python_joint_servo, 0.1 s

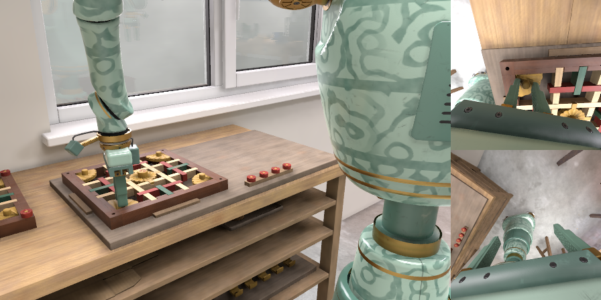R joints 98 47 -93 130 -122 108 -131, 346 -167 304, 0 0 -100, 0 -100 0, 110. L joints 71 112 -132 101 96 -31 -72, 66 597 61, 0 0 -100, 91 41 0, 25. Torso joints 406. Base. Camera -698 349 438, 94 2 -33, 2 -100 -1
right.servo_j([1.707, 0.813, -1.617, 2.261, -2.135, 1.877, -2.293])
right.gripper.move(0.110)
left.servo_j([1.242, 1.963, -2.296, 1.759, 1.677, -0.540, -1.265])
left.gripper.move(0.025)
torso.move(0.406)
base.move(0.000, 0.000, 0.000)

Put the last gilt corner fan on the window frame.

left.servo_j([1.243, 1.962, -2.297, 1.759, 1.676, -0.539, -1.264])
left.gripper.move(0.045)
